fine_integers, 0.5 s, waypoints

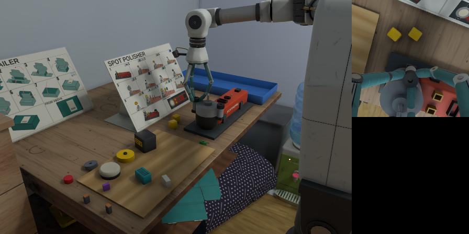R 552 -430 871, 0 0 -100, -16 -99 0, 22, tips 0 -17 199, 15 8 199, -15 11 199. Base. Camera -3 468 1297, 53 -73 -44, -81 -59 0
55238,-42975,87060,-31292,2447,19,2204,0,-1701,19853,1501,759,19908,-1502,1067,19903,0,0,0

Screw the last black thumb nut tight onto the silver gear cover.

55171,-42928,87119,-31274,2585,24,2328,0,-1802,19853,1620,768,19912,-1611,1088,19906,-5,53,2
